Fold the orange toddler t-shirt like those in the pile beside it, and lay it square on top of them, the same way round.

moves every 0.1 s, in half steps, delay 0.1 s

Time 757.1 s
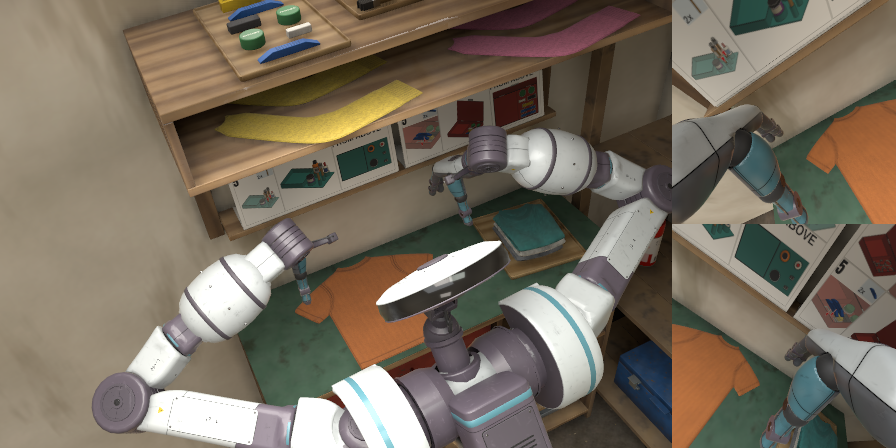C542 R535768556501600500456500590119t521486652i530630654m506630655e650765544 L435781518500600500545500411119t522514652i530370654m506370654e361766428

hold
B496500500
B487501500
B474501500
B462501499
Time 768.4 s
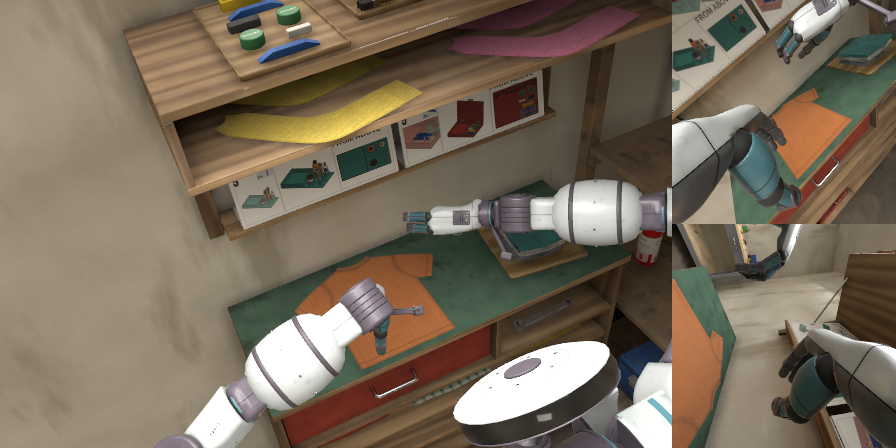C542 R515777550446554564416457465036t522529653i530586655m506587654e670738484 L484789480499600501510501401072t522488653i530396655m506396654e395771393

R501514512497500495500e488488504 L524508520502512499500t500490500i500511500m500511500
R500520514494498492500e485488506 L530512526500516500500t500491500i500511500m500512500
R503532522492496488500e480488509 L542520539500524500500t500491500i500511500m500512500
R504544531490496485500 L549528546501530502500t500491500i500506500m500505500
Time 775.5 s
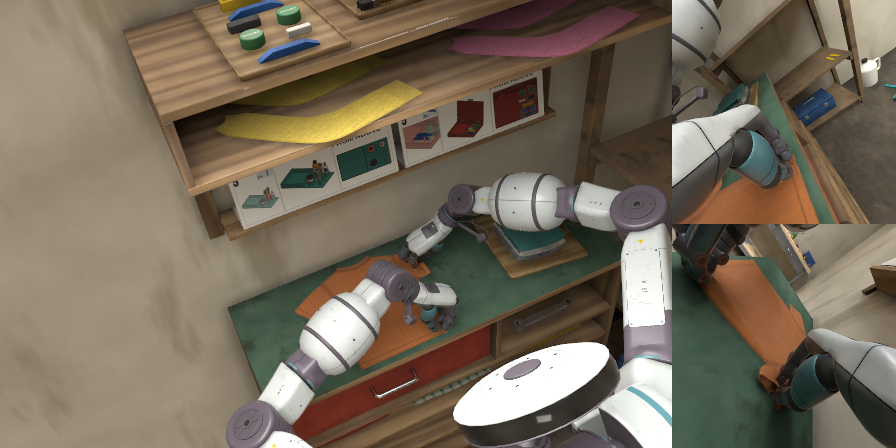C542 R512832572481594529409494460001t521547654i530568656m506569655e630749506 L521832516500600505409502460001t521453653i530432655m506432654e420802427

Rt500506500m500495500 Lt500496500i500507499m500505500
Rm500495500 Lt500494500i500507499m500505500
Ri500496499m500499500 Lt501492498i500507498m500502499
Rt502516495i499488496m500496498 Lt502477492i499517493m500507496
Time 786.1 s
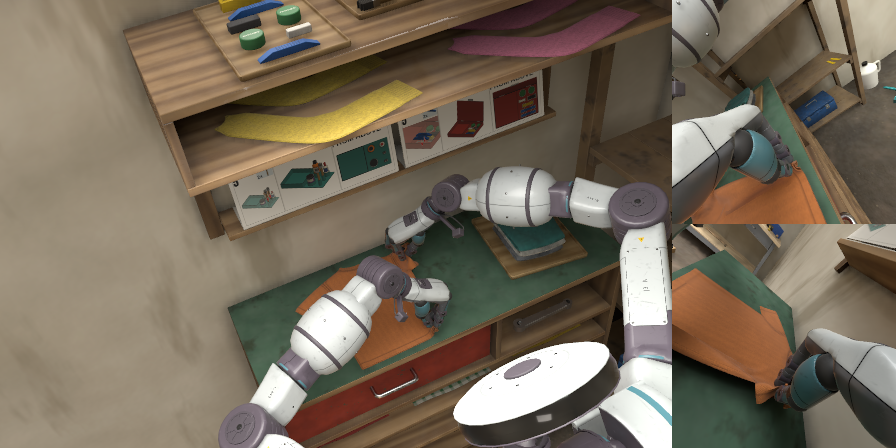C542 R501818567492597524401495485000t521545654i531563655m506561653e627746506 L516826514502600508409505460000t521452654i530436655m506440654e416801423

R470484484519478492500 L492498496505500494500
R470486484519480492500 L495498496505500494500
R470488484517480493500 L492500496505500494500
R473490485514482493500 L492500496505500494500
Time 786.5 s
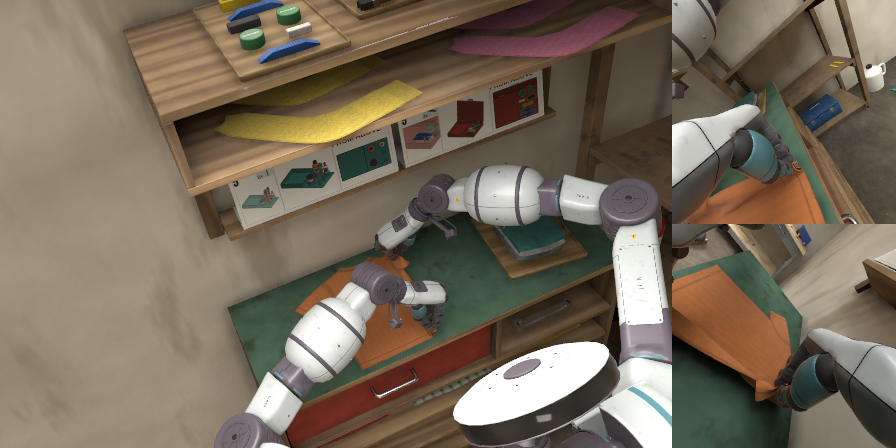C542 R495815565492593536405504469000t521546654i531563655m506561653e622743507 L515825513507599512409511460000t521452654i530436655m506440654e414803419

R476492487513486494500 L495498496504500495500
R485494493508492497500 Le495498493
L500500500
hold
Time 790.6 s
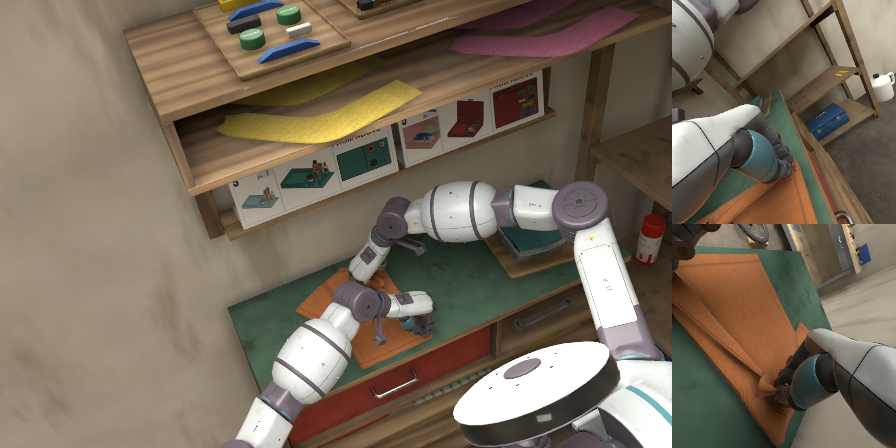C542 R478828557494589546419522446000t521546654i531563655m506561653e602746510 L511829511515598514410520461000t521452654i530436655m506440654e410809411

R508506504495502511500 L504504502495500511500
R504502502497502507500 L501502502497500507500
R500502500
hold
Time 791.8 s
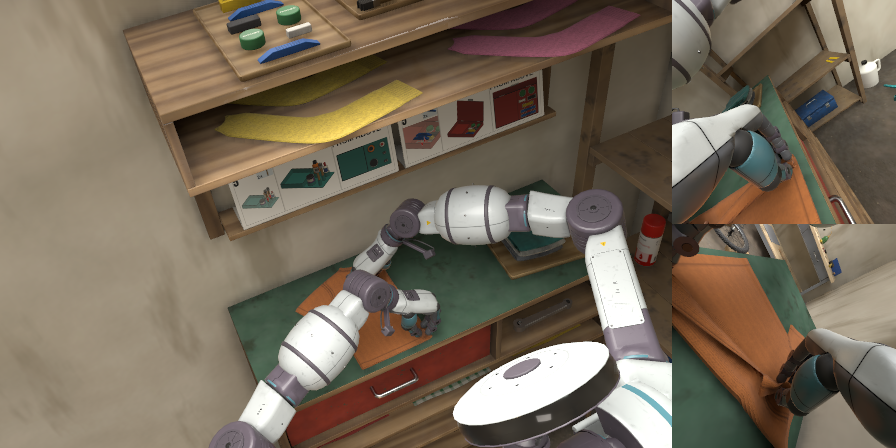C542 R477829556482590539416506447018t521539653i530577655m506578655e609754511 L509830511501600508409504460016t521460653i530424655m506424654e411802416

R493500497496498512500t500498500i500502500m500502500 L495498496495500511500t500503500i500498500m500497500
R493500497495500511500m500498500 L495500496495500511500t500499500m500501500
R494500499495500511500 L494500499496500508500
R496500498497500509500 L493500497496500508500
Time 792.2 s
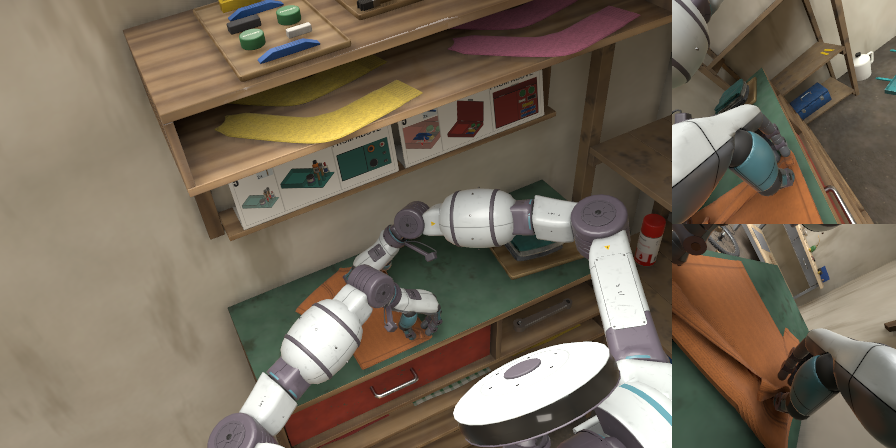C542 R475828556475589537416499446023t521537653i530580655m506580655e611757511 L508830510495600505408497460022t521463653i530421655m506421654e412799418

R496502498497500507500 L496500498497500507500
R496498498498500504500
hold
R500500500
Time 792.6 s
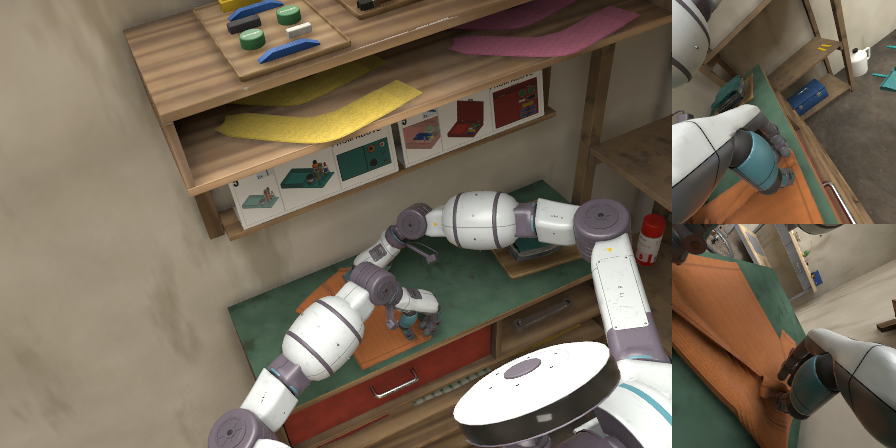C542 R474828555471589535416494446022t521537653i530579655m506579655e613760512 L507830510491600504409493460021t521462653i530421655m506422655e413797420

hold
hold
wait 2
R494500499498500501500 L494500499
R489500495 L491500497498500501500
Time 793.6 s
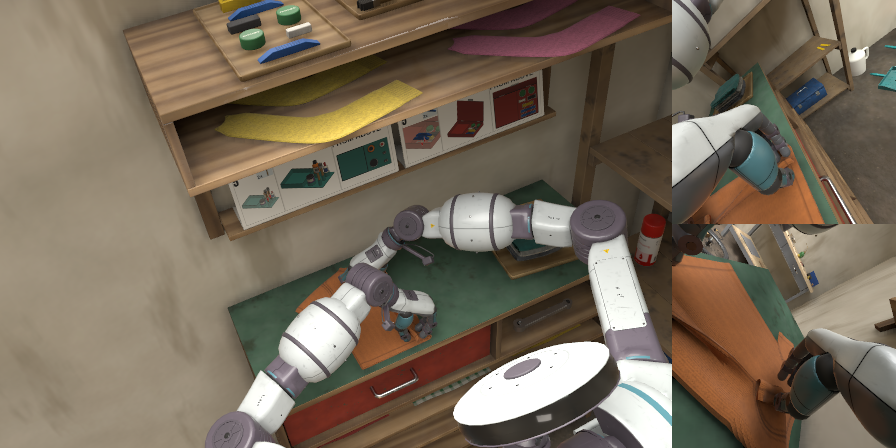C542 R471829554470590533415490448022t521537653i530579655m506579655e611761512 L504830508490599503409493460021t521462653i530421655m506422655e411797418

R482500491495502503500 L484500494498500501500
R479502490495502503500 L483500493498500501500
R479502490496504505500 L483500493
R479502490496504505500 L482500491498500501500
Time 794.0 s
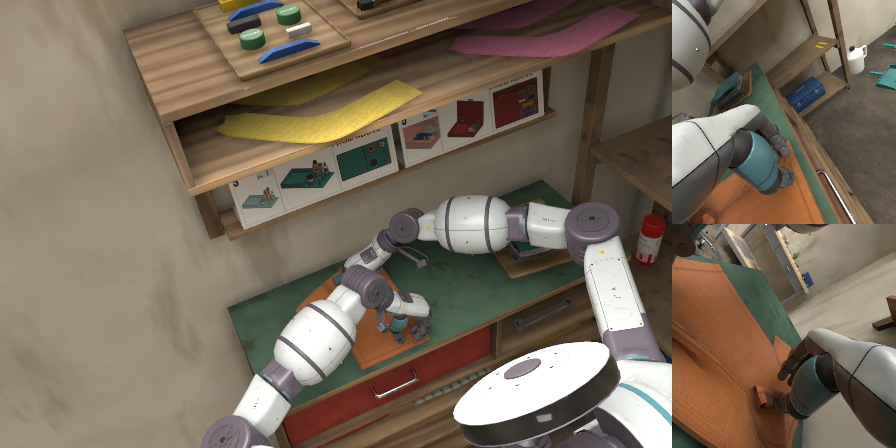C542 R466829552468590530415486450022t521537653i530579655m506579655e608763512 L500830507489599503409492460021t521462653i530421655m506422655e410797416

R480500489495502503500 L483500493
R480500489493502505500 L484500494499500503500
R483502493 L484500494
R484502494495502503500 L487498495
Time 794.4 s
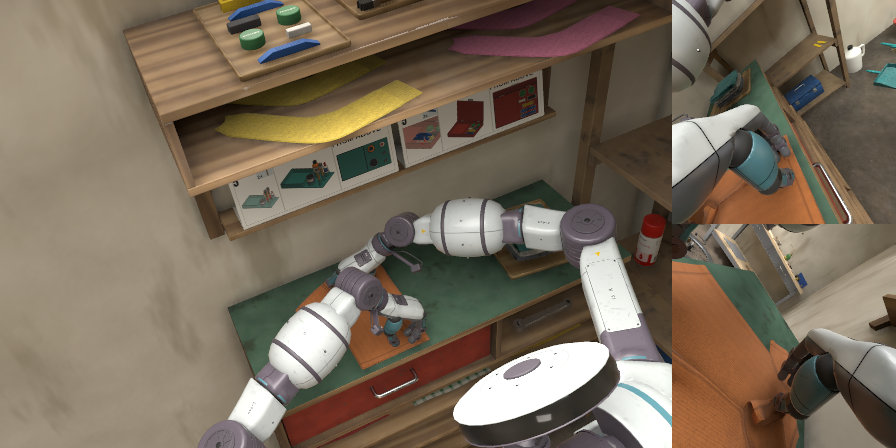C542 R462829549466590527414482452022t521537653i530579655m506579655e606764513 L496830505488599503409490460021t521462653i530421655m506422655e408797413

R484500494 L487500495e494494492
R487500495498502504500 L489500495e495494493
Le496492498
hold
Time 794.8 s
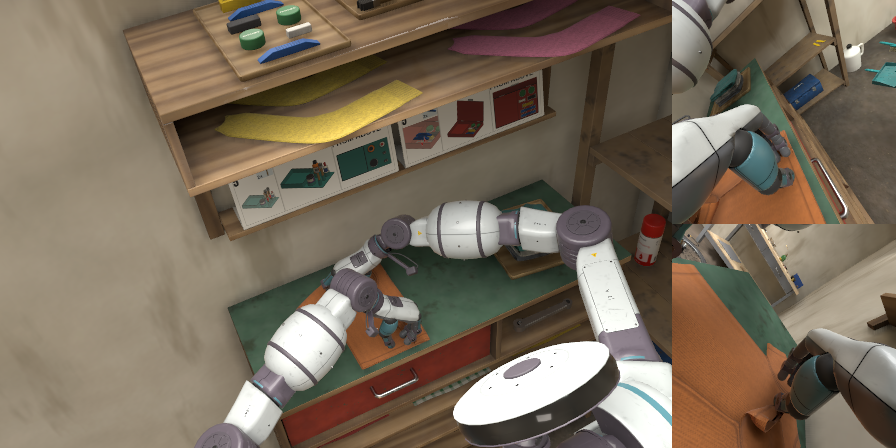C542 R459829548464590526414479454022t521537653i530579655m506579655e604766513 L494830504488599503409490460021t521462653i530421655m506422655e406796411

hold
R500500500
hold
hold
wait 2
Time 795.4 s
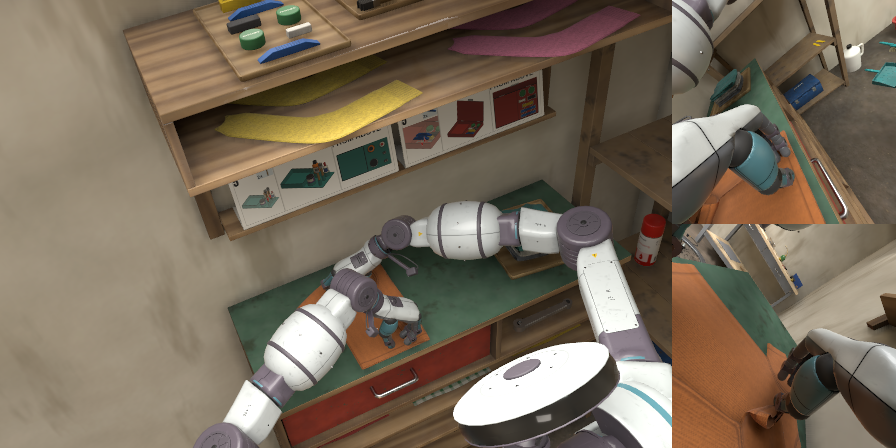C542 R459829548464590526414479454022t521537653i530579655m506579655e604766513 L494830504488599503409490460021t521462653i530421655m506422655e406796411

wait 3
R493500497 L497500499
R488500496
R484500494498502501500 L494498499
R484500494498504501500 L493498497501500497500
R483500493498504501500 L492496496
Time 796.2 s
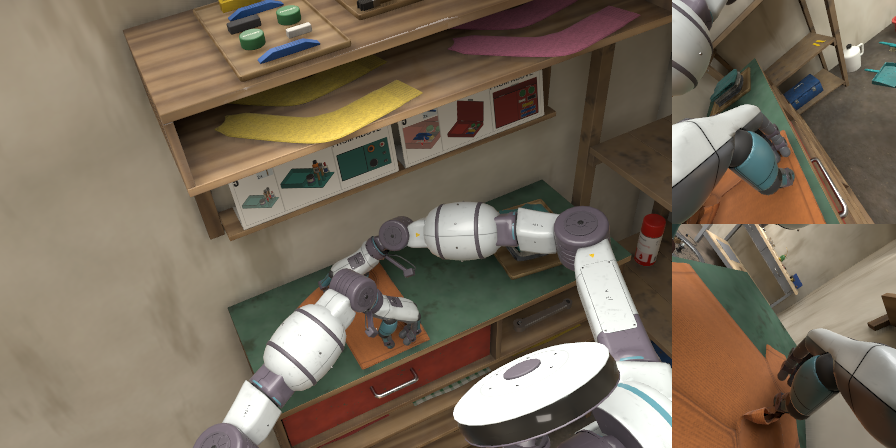C542 R457829547464590525414478454022t521537653i530579655m506579655e603766513 L493829504488599503409490460021t521462653i530421655m506422655e406796411

R482498491 L489496495502500496500
R483496490500504500500 L488492494504500495500
R483494490499504498500 L487488492503500493500
R484486487499504496500e479462495 L486480490503500493500
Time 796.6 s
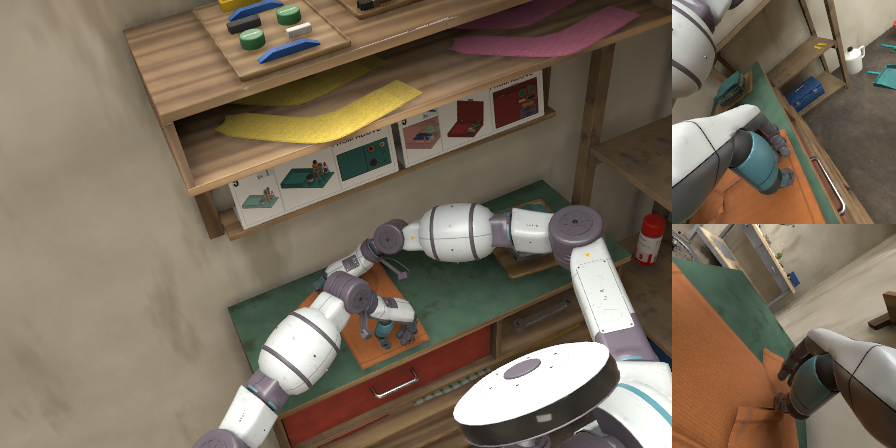C542 R453829545465590526413478457022t521537653i530579655m506579655e600764513 L491828503491600504409493460021t521462653i530421655m506422655e404796408

R485482489501504494500 L486476490503500493500
R486474487503506493500 L485472489503500493500
R492476488503506493500 L485472489501500494500
R495470489503504493500 L485472489
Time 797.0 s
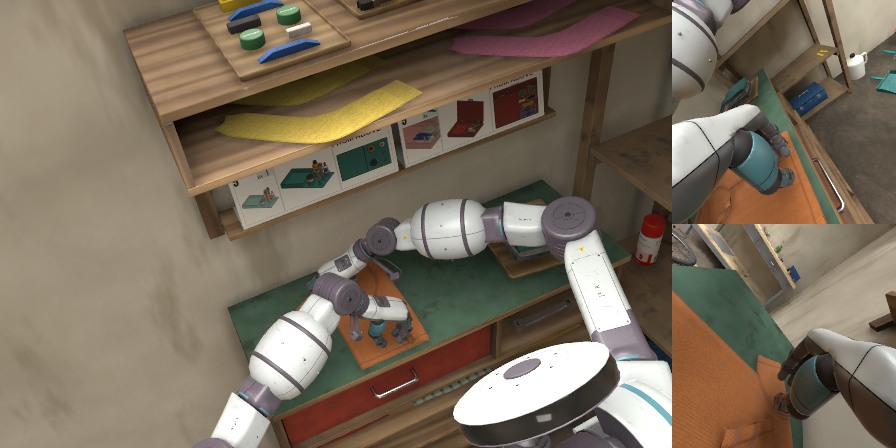C542 R450826543469591527410482460022t521537653i530579655m506579655e595755511 L489823501496600506408499460021t521462653i530421655m506422655e401796403

R498466489502502492500 L488472489
R499462488502502492500 L489474488
R501460487503502493500 L489474488
R503462486503502493500 L490476490
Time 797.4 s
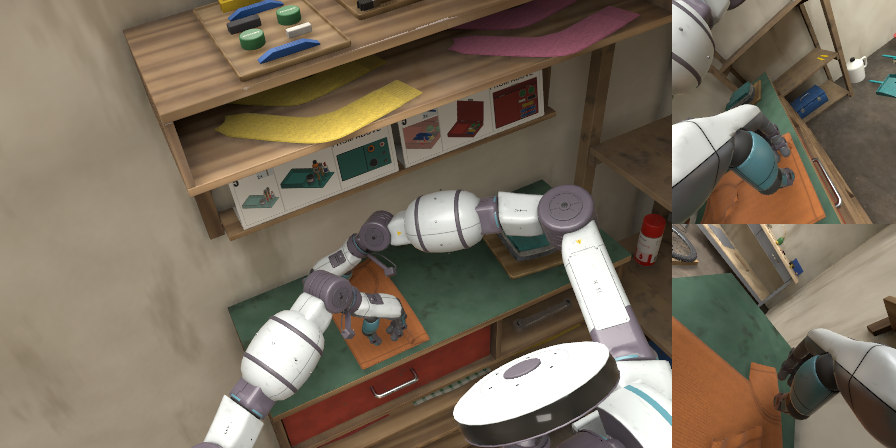C542 R450819541475592530408487462022t521537653i530579655m506579655e592744509 L486817498497600506408500460021t521462653i530421655m506422655e400794401

R502464489503502493500 L492480491
R501480494 L495488496
hold
R501502502
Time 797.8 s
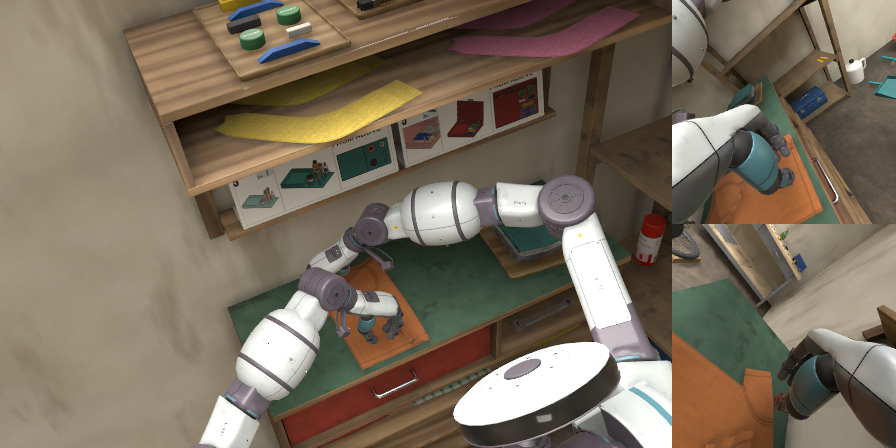C542 R450812539479592532407492463022t521537653i530579655m506579655e591736506 L484813496497600506408500460021t521462653i530421655m506422655e399793399

hold
R503498501t500498500i500501500m500502500 L496500498t500502500i500499500m500498500
R517496500499502498500t500497500i500503500m500503500 L477496491500498500500t500505500i500495500m500495500
R536494502496502498500 L459492487500496500500t500509500i500492500m500491500
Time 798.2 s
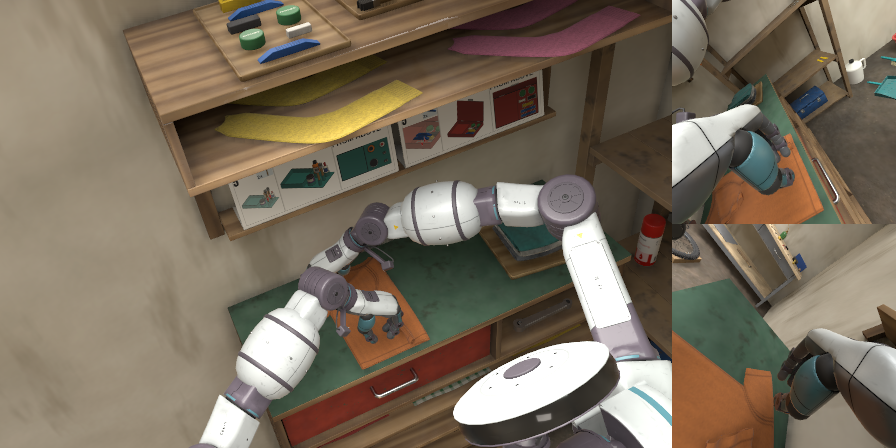C542 R451812539479593532407492463022t521536653i530580655m506579655e591736506 L484813496497600506408500460021t521463653i530421655m506421655e399792399

R544490504496502498500 L449492486500494500500t500510500i500490500m500490500e481488462
R546492500496502498500 L446494489500494500500
R547494497495502496500 L444494493500494500500
R547496494493502497500 L443496495500492500500
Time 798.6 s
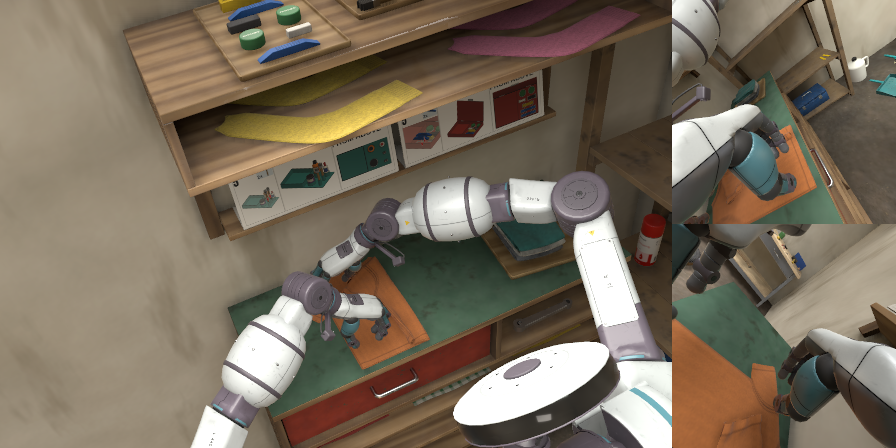C542 R461810539481594530407492465028t521534653i530582655m506582655e601734506 L472811493497600506410500456042t521473653i530411655m506410655e394791390

R545496491493504497500 L445496501500492500500
R544498487495502496500 L449496504500492500500
R539498483494502495500 L451498507500492500500
R537498479494502495500 L455500512500490500500
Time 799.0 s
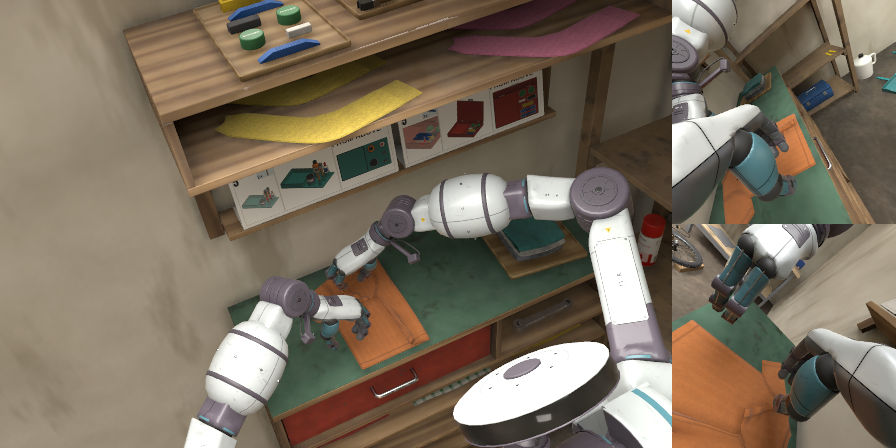C542 R469810537484595527406493467028t521534653i530582655m506582655e608732505 L462811494497600506413501451043t521474653i530410655m506410655e393791385

R533498474494502495500e532500497 L459502518500488500500e497492492
R531502471492500496500e533514502 L462502522500488500500
R532506468492500496500e529508500 L459504526500488500500
R532506466494500495500e527500496 L460508530500486500500
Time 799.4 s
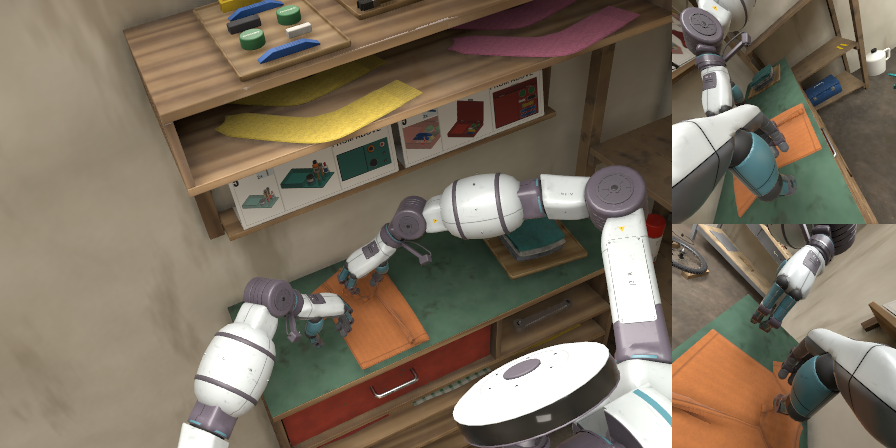C542 R477809531487597522405495468028t521534653i530582655m506582655e615732504 L453811497497600506417501444043t521474653i530410655m506410655e392790383

R530504462494500495500e524492493 L459508533500486500500
R529508458491500494500 L463510535500486500500
R529508458492498496500e525504497 L464512539500486500500
R528508459494498495500e530516501 L466512543500486500500
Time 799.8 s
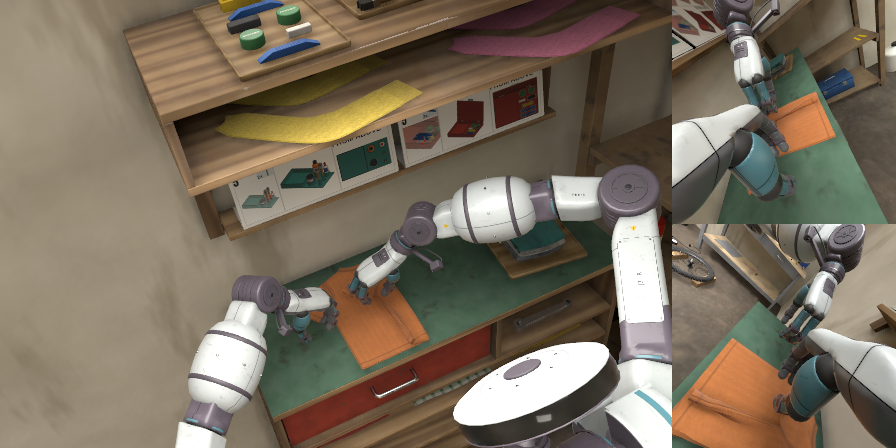C542 R484811523491598518405497469028t521534653i530582655m506582655e620731503 L444813504498600505423501436043t521474653i530410655m506410655e392790385

R525510459494500495500e524514500 L472512544500488500500
R522510461494500495500e518504497 L477512540500490500500
R513506474e511500498 L485508525
Re502498499
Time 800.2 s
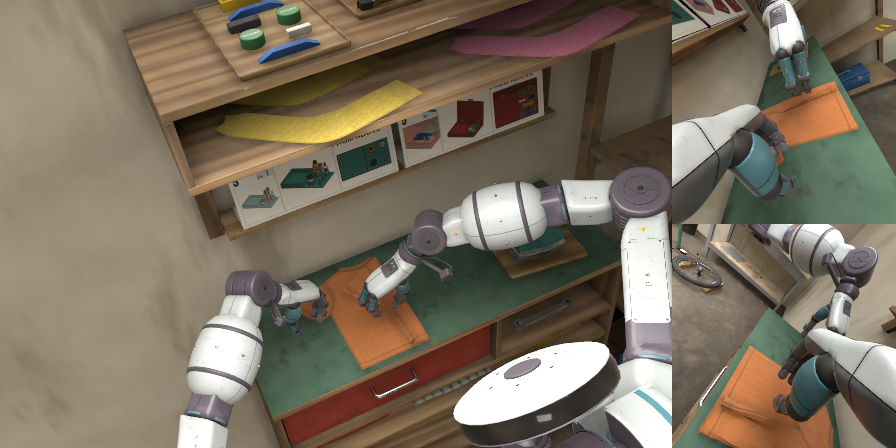C542 R490813513494599513405499468028t521534653i530582655m506582655e626733503 L437816514498600504429501429043t521474653i530410655m506410655e395791391

hold
hold
R512512499497498502500 L499500506500498500500
R523522499495498506500 L498502511
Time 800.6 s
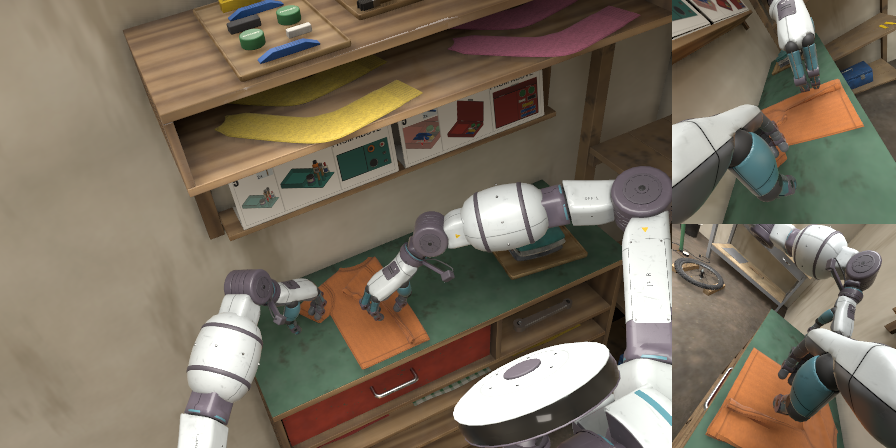C542 R490813513495599513405499468028t521534653i530582655m506582655e626733503 L437816514498600505429502429043t521474653i530410655m506410655e395791390

R530530498493498507500 L499502516500496500500
R532530497493496507500 L500502517
R528530495493494507500 L498504518500498500500
R524532496492494506500 L496506519499496498500
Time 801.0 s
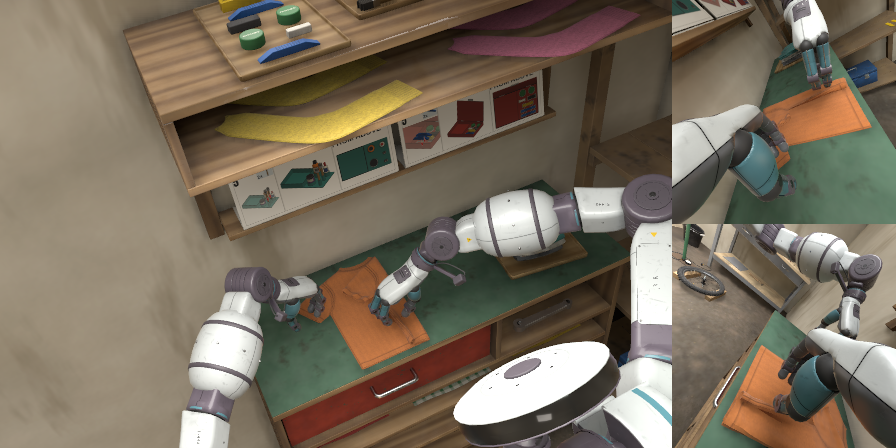C542 R496819512490599508406493466028t521534653i530582655m506582655e634741503 L437816517498600504431502427043t521474653i530410655m506410655e395791393

R518530497492496506500 L496506519
R511526498495496506500 L496506519500496500500
R507524495495496503500 L499504520500496500500
R504522495495496503500 L499504520502496499500
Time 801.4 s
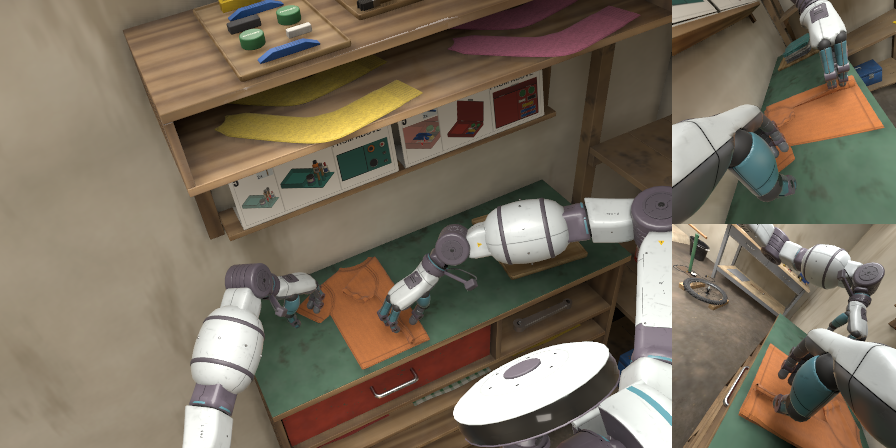C542 R500825511485599503408487463028t521534653i530582655m506582655e639750504 L436817521498600504433502426043t521474653i530410655m506410655e397792396

R501518497495498503500 L498508521500496500500
R501516497497498502500 L498510521499496498500
R501512497497498502500 L499508520499496498500e506496513
R501510497 L498508518500494500500
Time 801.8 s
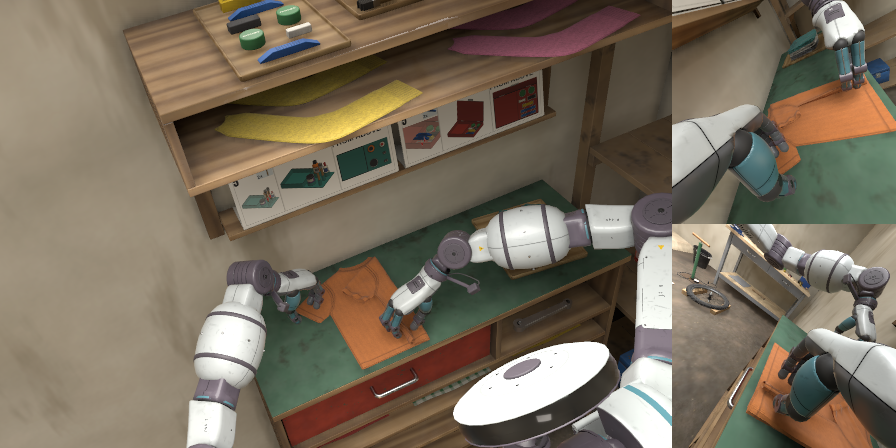C542 R500829510483598499409484462028t521534653i530582655m506582655e640754504 L436819526499600503435502424043t521474653i530410655m506410655e399792400

R496506498498498501500 L499508520500494500500
R491504497 L501510519500496500500
R487504495 L501510519500496500500
R483504493 L503510518500496500500
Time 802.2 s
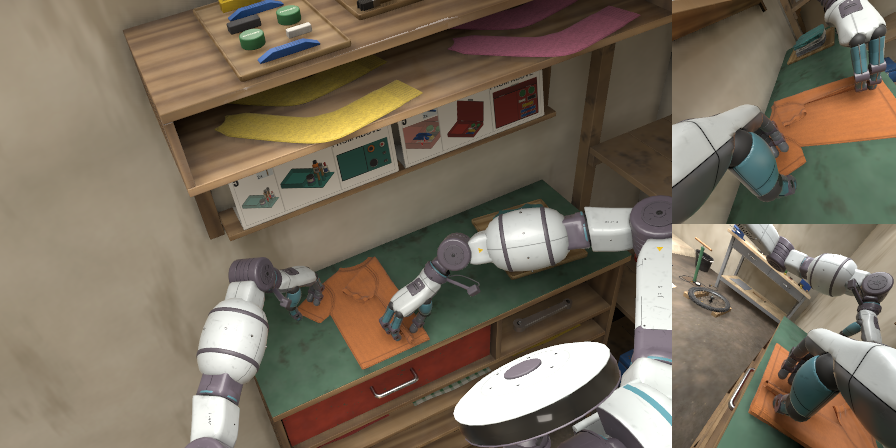C542 R499830509482598498410482461028t521534653i530582655m506582655e640756505 L435820530500600503438502421043t521474653i530410655m506410655e400792403

R482502491 L501510516499496498500
R482502491 L500512514502496499500
R483500493 L502512513502496499500
R482500491 L504510512500496500500
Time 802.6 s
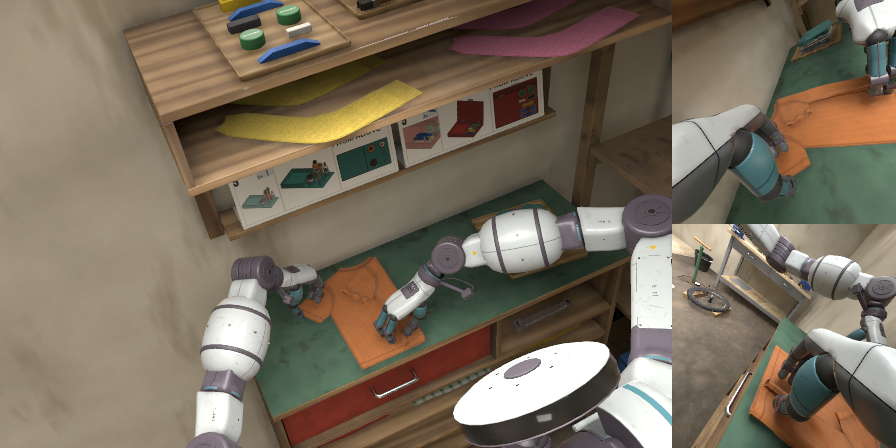C542 R495831507482598498410482461028t521533653i530582655m506582655e636756506 L436823533500600502441502420043t521474653i530410655m506410655e402793405

R479500490 L505508514500496500500
R478500489t501501500 L504508512500496500500
R478500489 L501510509499496498500
R478500489 L501510509
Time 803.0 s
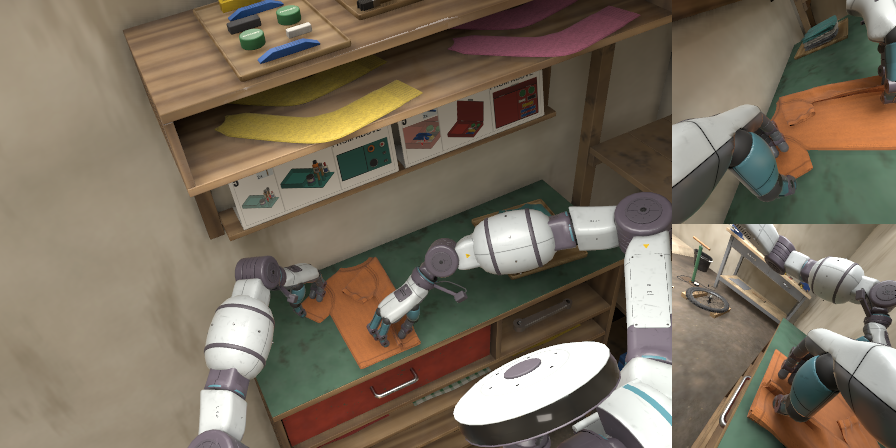C542 R491831505482598498410483461028t521533653i530582655m506582655e632754507 L437825536501600502443502418043t521474653i530410655m506410655e403793407

R479500490 L503508508500498500500
R482500491 L503506505
R488500494 L502504503500498500500
hold
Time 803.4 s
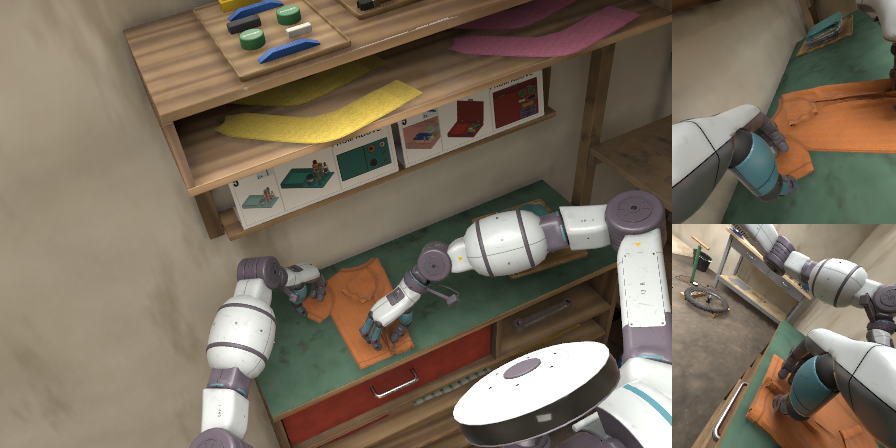C542 R486831503482598498410483461028t521534653i530582655m506582655e627753508 L437827538501600502445502417043t521474653i530410655m506410655e404794408

hold
hold
R493498497502500499500t500501500i500498500m500499500
R488494494502500496500t500505499i500496499m500498499
R483492490501500494500t500501500i500498500m500498500
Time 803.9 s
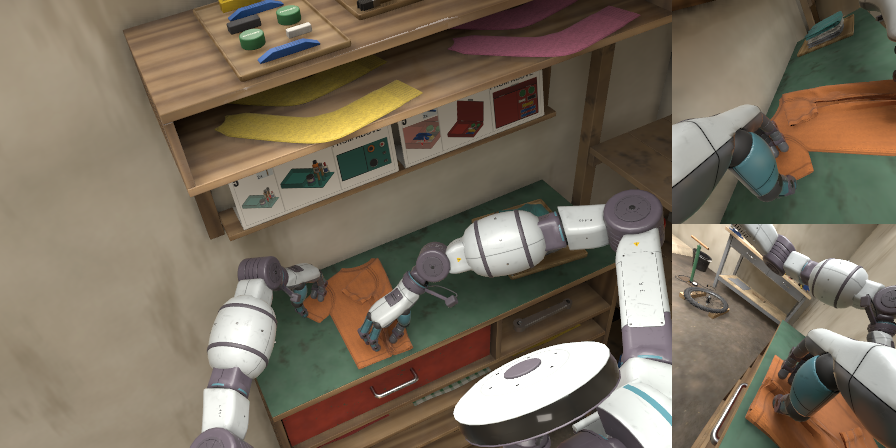C542 R486831503482598498410483461028t521534653i530582655m506582655e626753508 L437827538501600502445502416043t521474653i530410655m506410655e404794408

R479492488503500493500t500503499i500498499m500498499
R476492487504500495500t500506499i500496499m500498499
R475492485504500495500t500500501i500501500m500501500e462464497
R476496483502500492500t500498501i500502501m500501501
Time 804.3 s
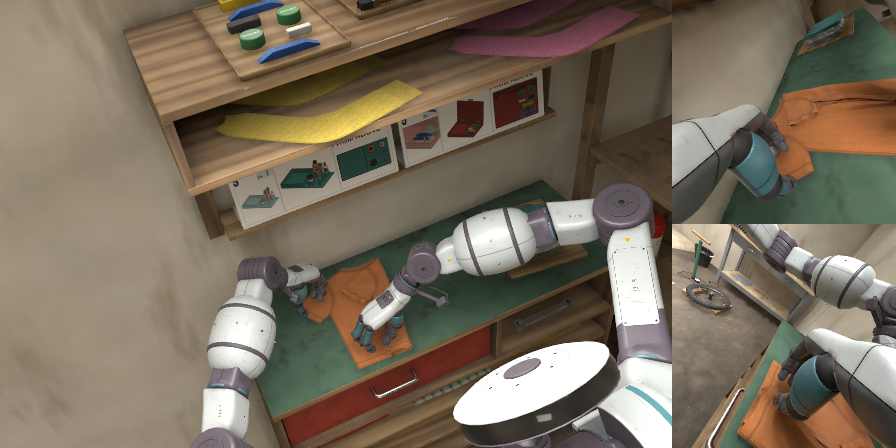C542 R482829500486599500409488460021t522538652i530578654m506579654e620747508 L437827538501600502445502416043t521474653i530410655m506410655e404794408

R473494482502500492500
R475498481502500492500
R476498483502500492500
R479498483503500493500
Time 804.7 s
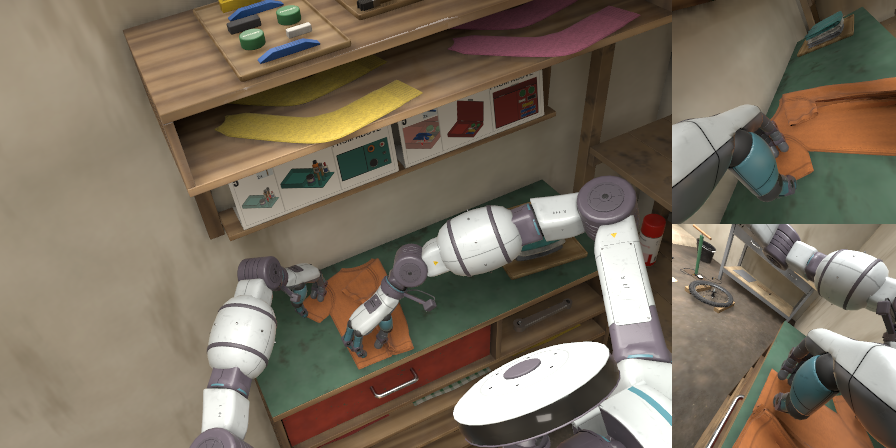C542 R477828497493600501408494460024t521536653i530580655m506580655e611740508 L437827538501600502445502416043t521474653i530410655m506410655e404794408

R481498486501500494500
R489498491
hold
hold
